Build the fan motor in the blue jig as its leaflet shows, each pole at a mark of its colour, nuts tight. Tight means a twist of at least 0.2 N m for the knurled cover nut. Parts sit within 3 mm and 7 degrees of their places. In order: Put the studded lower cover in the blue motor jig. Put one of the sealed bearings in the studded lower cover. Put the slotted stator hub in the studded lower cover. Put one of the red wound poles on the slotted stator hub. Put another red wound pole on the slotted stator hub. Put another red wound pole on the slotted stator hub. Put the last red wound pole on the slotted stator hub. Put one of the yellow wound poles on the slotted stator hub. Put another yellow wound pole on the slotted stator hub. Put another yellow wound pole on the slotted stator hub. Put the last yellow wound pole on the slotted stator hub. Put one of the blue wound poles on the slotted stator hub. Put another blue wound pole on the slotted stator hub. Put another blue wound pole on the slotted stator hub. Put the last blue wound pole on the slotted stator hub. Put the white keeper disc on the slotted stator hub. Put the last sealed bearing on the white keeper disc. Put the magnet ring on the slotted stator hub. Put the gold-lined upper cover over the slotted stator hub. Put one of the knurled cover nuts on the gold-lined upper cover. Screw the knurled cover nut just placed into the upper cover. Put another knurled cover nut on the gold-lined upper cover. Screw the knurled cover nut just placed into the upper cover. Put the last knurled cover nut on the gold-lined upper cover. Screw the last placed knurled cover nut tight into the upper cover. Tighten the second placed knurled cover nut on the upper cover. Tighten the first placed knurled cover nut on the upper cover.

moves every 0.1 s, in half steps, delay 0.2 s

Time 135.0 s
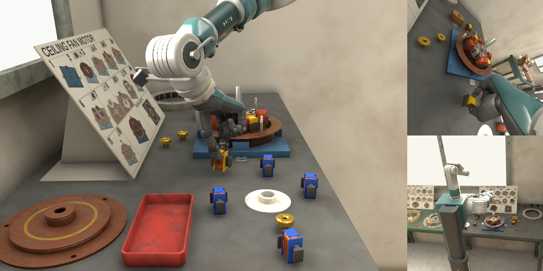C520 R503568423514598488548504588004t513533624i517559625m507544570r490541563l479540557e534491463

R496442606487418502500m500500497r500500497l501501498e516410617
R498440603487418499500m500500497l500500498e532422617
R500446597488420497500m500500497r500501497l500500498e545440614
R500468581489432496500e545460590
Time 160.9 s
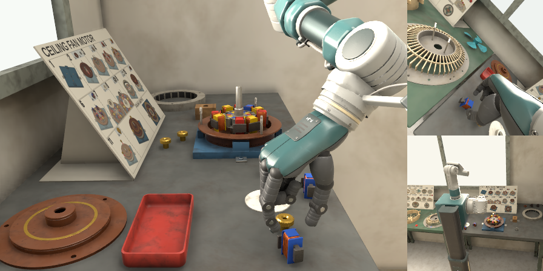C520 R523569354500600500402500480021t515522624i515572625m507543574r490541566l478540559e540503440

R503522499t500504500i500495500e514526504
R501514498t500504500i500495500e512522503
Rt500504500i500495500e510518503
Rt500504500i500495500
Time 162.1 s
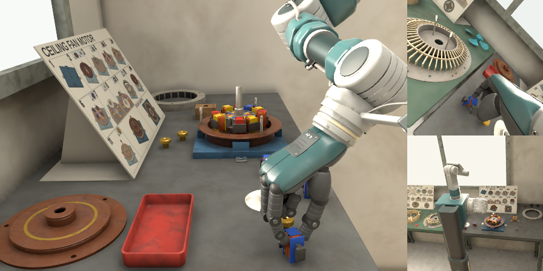C520 R523574354500600500402500481004t515533624i517560625m507543572r490541564l479540557e547515442

R505456576500550504500m500500497l501501498e492494530
R505462595501564505500m500500497r500500497l500501498e493492533
R508470606501574505500e493492533
R509476613504578505500m500500497r500501497l500500498e481474533
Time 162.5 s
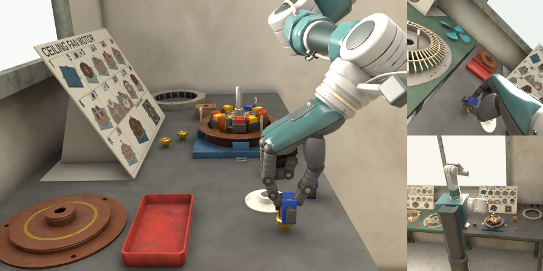C520 R523564370497600500401497516003t515533624i516560625m507544568r490540561l479540554e546515449

R509476613504578505500e453420526
R506476614507578504500m500500497r500501497l500501498e436372519
R502474617507580504500e445368519
R505472616508580502500e464394526
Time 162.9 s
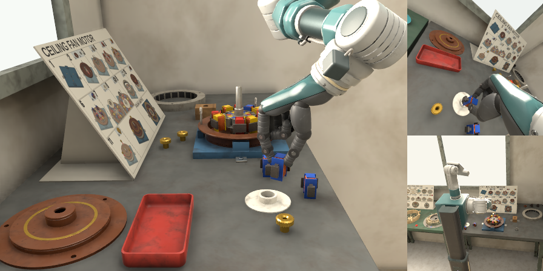C520 R525560393494600504425493565003t515533624i516560625m507544565r490541558l479541552e537500455

R508472615508580502500m500501499r500501499l500501499e480420539
R508474615509580501500e490438554
R505474616509580501500e495434562
R503474615508580498500e498424559
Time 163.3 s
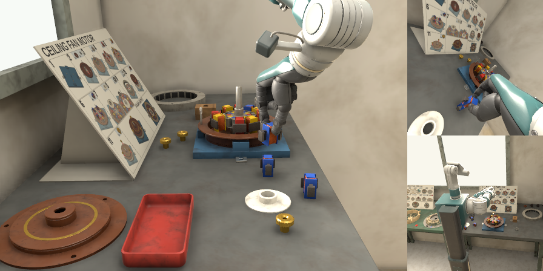C520 R526555414495599510465489593004t515533624i516560625m507544563r490542556l478542551e533486460

R504476613508578498500
R505484607508574498500
R505496600506568497500
R503510583505558499500
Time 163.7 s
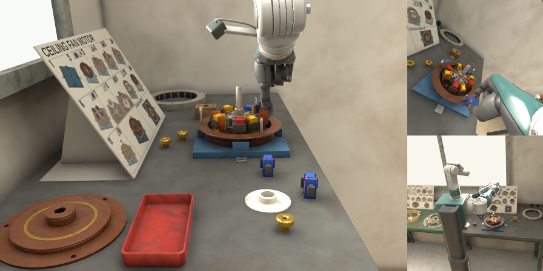C520 R527550441504599516525483595004t515533624i516560625m507545563r490542556l478542551e534473479

R504522562505546499500
R503528532503526499500e489440480
R501528510
R497518498
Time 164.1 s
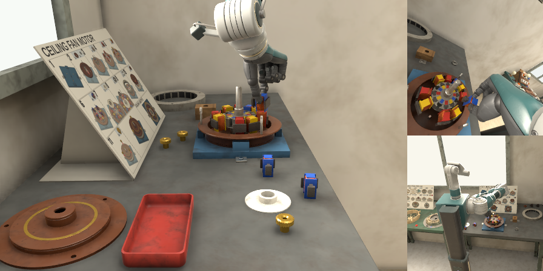C520 R528553455511598516553480582004t515533624i516560625m507545563r490542556l478542551e538475489

R504520498
R502510501
R503506499
hold
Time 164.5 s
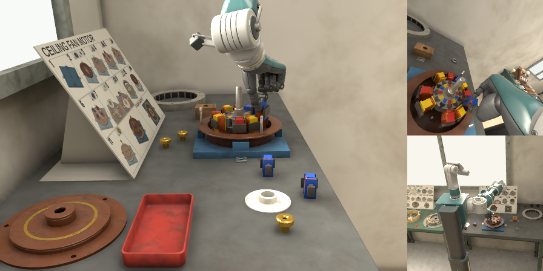C520 R527558455511598516554480582004t515533624i516560625m507545563r490542556l478542551e536468484

hold
hold
hold
hold
hold
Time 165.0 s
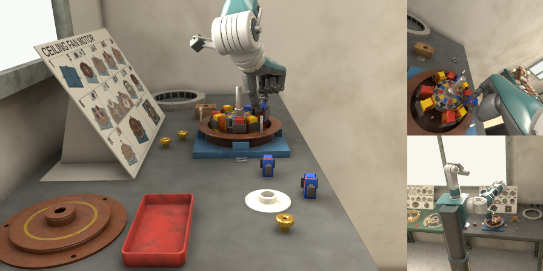C520 R528558455511598516554480582004t515533624i516560625m507545563r490542556l478542551e536469484

R502496497t505528488r499501500
hold
R502498497
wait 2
R500500500503500499500
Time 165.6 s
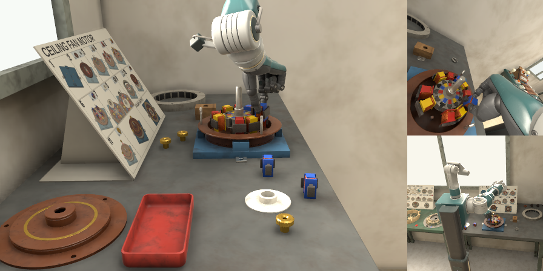C520 R528558455511598516554480582004t516533624i516560625m507545563r490543556l478542551e535469484

R496500502
R494502503504500498500
R497502501
R501504498
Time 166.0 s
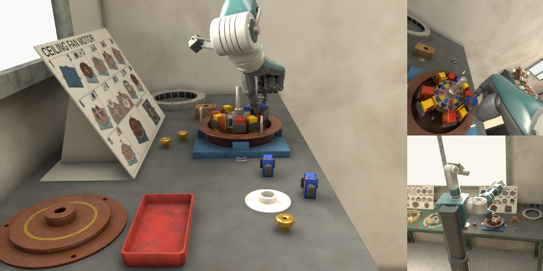C520 R527558456512598518554479581004t516533624i516560625m507545563r490543556l478542551e535469483

R503504499502500501500
R501504498
R502502497
R502502497496500502500
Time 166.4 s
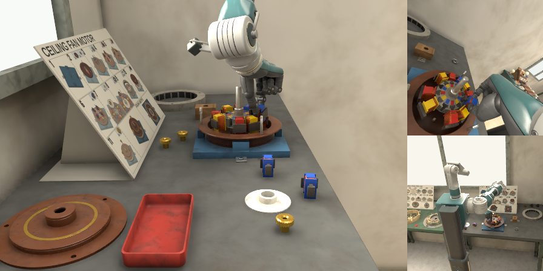C520 R526560456512597519554477581004t516533624i516560625m507545563r490543556l478542551e535470482

R505502503488500509500
R508502507479500513500
R507502508478500515500
R506504506481500512500
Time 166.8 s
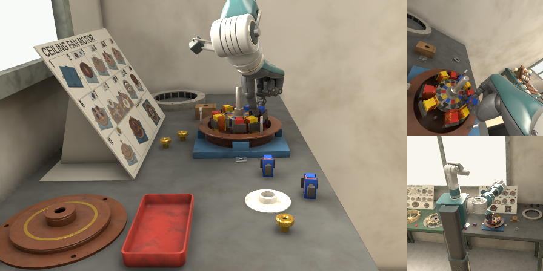C520 R527560456508599513555484582004t516533624i516560625m507545563r490543556l478542551e536470484

R504502500489500507500
hold
hold
hold
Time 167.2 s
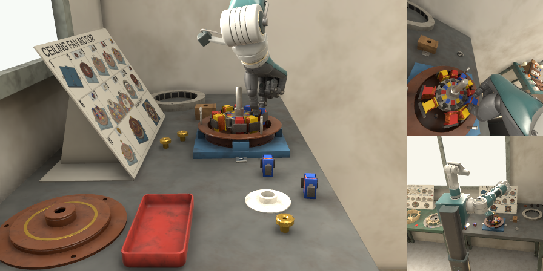C520 R527561457501600502555498583004t516533624i516560625m507545563r490543556l478542551e540468493

Rt503520493i504480492
Rt501506498i501494498
Rt500499500i499500500
Rt500499500i499501500
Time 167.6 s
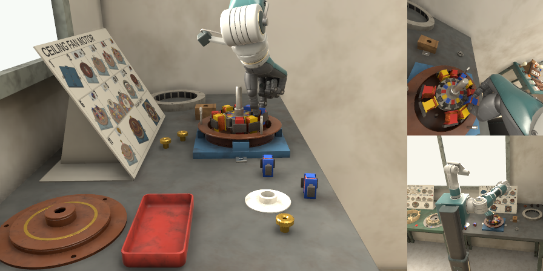C520 R527561457501600502555498583005t517533624i517561626m507545563r490543556l478542551e540468493

Rt500498500i500501500
R501496498t500498500i500502500
R501480494500504500500t500493500i499506499m500500502r500499502l500499501
R500466484498512499500t499489500i499509499r500498503l500499502
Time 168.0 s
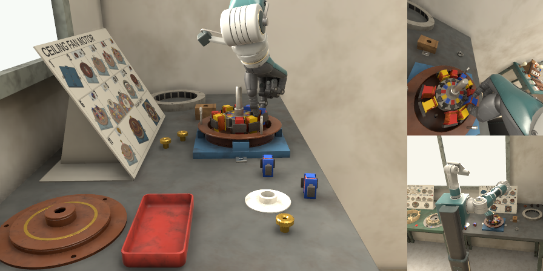C520 R527561457501600502555498583008t516531624i516563626m507545563r490543556l478542551e540468493

R499468465498528496500t499492500m499499507r501497505l501498505
R500482444496544495500t499496500i500504500m499500506r500499506l501499503
R497498425494558494500m499500506r500500504l501498505
R496510415491566495500m500500502r500500504l500499504
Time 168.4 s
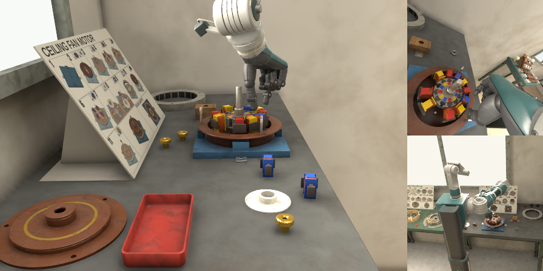C520 R527555450503600500570498571021t515522624i515572625m506544569r490540561l478540555e539467492

R497528408489572496500m500500502r500500502e492542477
R500542408488574497500m500500502r500500502e497548482
R501548410487572499500l501500501e502552489
R499544417488566500500m500500502r500500501e506548494
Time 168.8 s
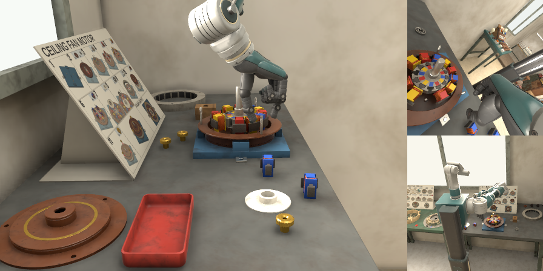C520 R526559434505600492594499535021t515522624i515572625m506544572r490540565l478539559e537473487

R499536437490550501500e505536496
R501524459495534501500
R501512478496518502500
hold
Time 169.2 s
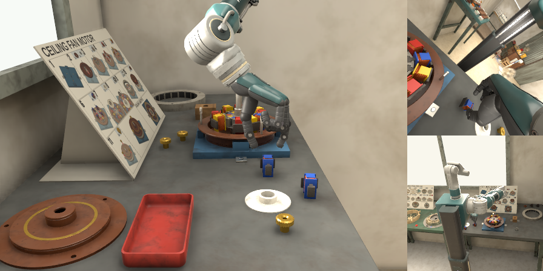C520 R525568418499599484600499492021t515522624i515572625m506544574r490541566l479539559e537483485

hold
hold
R503512499500498500500t500504500i500496500
R504524500
